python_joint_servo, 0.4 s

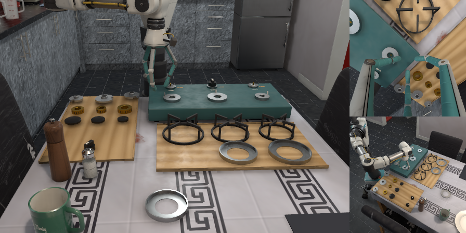R joints 88 63 -86 98 -92 89 -36, 513 -300 136, 0 1 -100, -31 -95 0, 46, tips 0 -29 200, 25 15 199, -25 15 199. Torso joints 320. Base. Camera 1467 -867 549, -75 50 -44, 56 83 1
arm.servo_j([1.539, 1.099, -1.506, 1.717, -1.613, 1.560, -0.636])
arm.gripper.move(0.046)
arm.move_thumb(0.000, -0.029, 0.200)
arm.move_index(0.025, 0.015, 0.199)
arm.move_middle(-0.025, 0.015, 0.199)
torso.move(0.320)
base.move(0.000, 0.000, 0.000)

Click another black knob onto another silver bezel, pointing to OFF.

arm.servo_j([1.501, 1.245, -1.501, 1.528, -1.620, 1.515, -1.059])
arm.move_middle(-0.026, 0.015, 0.199)
